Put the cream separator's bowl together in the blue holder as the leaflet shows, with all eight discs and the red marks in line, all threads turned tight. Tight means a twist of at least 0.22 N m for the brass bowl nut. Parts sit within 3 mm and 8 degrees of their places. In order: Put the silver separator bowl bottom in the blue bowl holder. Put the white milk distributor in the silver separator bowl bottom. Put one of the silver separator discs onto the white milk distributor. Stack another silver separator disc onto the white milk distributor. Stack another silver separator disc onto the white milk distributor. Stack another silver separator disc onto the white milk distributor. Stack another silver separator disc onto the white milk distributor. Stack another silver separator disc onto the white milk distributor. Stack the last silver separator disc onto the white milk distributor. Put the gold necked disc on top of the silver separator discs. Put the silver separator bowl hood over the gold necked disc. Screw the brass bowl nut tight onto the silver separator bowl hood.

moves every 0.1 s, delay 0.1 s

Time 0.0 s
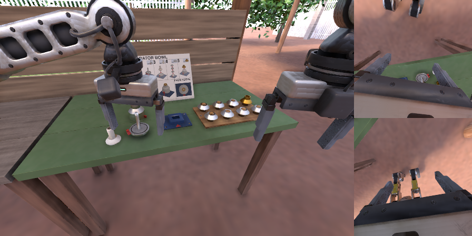C535 R555549301500600500599500483110e612505259 L474554317500600500401500517110e406516301 E510535

hold
B504500495
B514500483
B527499466
L502501502 B539498451
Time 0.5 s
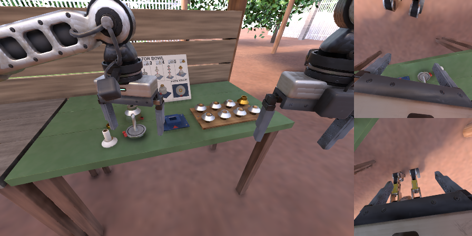C534 R555548301500600500599500483110e612505259 L474554317500600500401500517110e405516299 E510535

R502501501 B548497440
B553497434
L501500501 B554497432
B550497435
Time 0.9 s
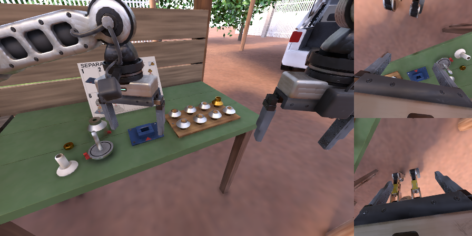C535 R555548301500600500599500483110e613505259 L474554317500600500401500517110e406516301 E510535

B544498443
B534498456
B522499472
L498500498 B509500489
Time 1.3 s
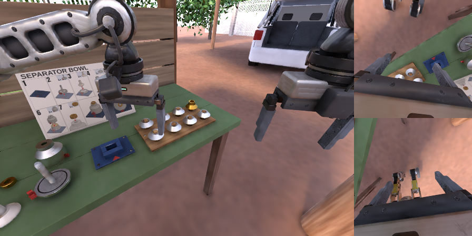C535 R555549301500600500599500483110e612505258 L474554317500600500401500517110e406515301 E510535

R498499499 B503500504
B505500517
B511500529
L500501502 B516501540
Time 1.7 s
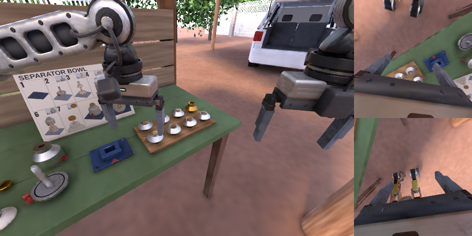C535 R555548301500600500599500483110e612505259 L474554317500600500401500517110e405516301 E510535

L499500501 B520501550
R499500500 B524501558
L499500500 B527501566
B529502572
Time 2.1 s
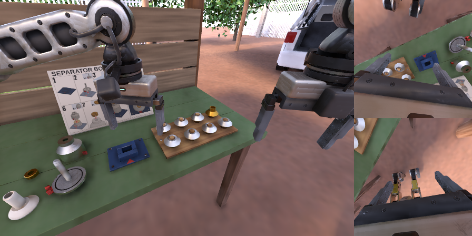C535 R555548301500600500599500483110e613505255 L474554317500600500401500517110e407516302 E510535

R499500501 B530502576
B531502578
B531502579
B531503578
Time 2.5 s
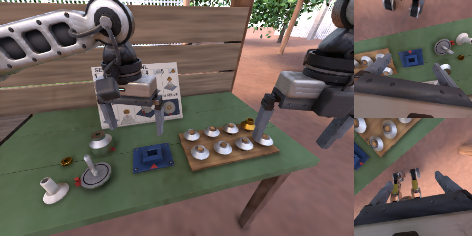C535 R555549302500600500599500483110e613505254 L474554317500600500401500517110e407516302 E510535

B529502574
B527502569
B525501562
B522501555
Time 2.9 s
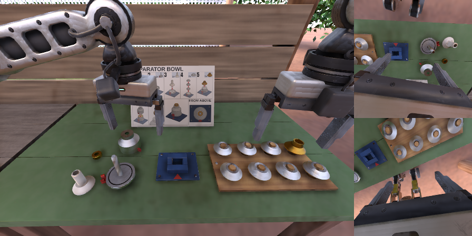C535 R555549302500600500599500483110e612505259 L474554317500600500401500517110e405516301 E510535

B518501545
B513501534
B509500523
R501500498 L501500500 B504500512
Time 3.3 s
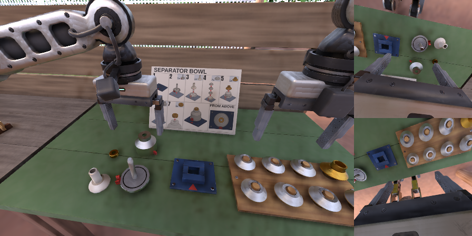C535 R555549301500600500599500483110e613505258 L474554316500600500401500517110e406516301 E510535

L502500500
R501499499
hold
hold
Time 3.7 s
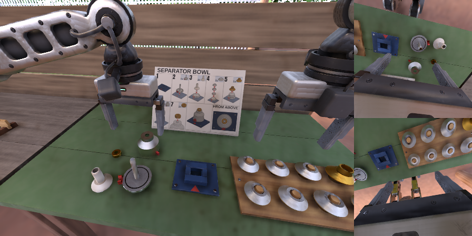C535 R555548301500600500599500483110e612505259 L474554317500600500401500517110e406516301 E510535

hold
E491512
E473535
E456559
E450566
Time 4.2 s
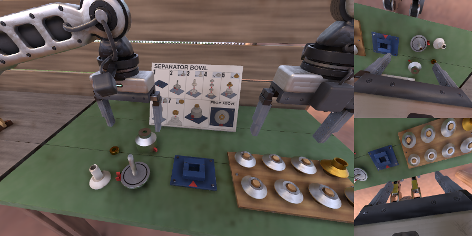C537 R552547304500600500599500486110e611504263 L471553316500600500401500513110e403515298 E508538

E461551
hold
hold
hold
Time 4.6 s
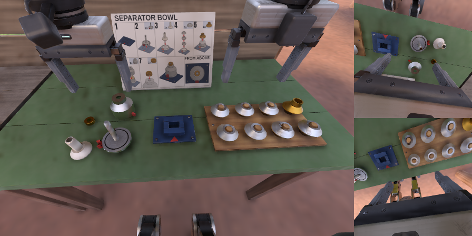C551 R538543315500600500600500504110e603499286 L456548313500600500400500496110e392510283 E498551

hold
hold
hold
R508505501500502500476 L496511498500500500460
R518510502500504500500 L491523497500500500460
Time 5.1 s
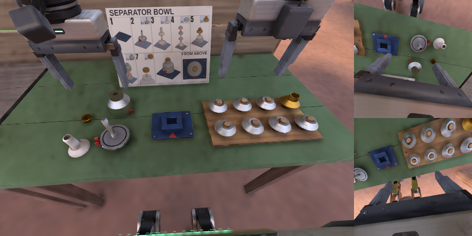C551 R538543315500600500600500505105e603499287 L455548313500600500400500495110e392510282 E497552

R531516503500506500500 L486536495500500500460
R539520504500508500500 L483543494500500500478
R543523504500509500500 L486539495
R544524504500509500500 L492528497
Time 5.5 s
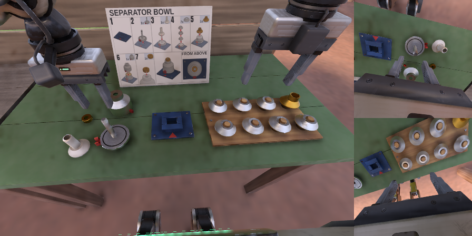C551 R554551317500600500600500493086e614508278 L448566310500600500400500494048e385519277 E497552

R545524504500509500500e521519473 L497517499
R545523504500509500500e518517473 L499508500
R545523505500509499500e515516475 L500503500
R545524505500510499500e513514475
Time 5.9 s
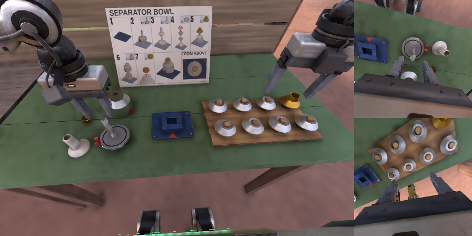C551 R571560319499600500598501481086e621514269 L448571310500600500400500494048e384521276 E497552

R545524505500510500500 L500501500
R545523505500509500500
R544524504500509499500
R544524504500509499500
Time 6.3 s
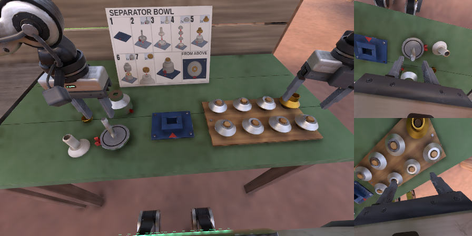C551 R593572321500600500594500466086e626522258 L448571310500600500400500494048e384521276 E497552

R543525504500508500500
R539525504501507500500
R527522503500506499500
R515518502500504499500
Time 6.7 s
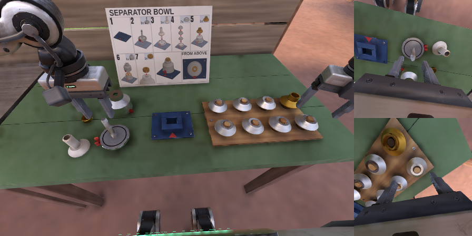C551 R609582323500600500590500456086e627525254 L448571310500600500400500494048e384521276 E497552

R506512501
R502507500
R500503500
hold
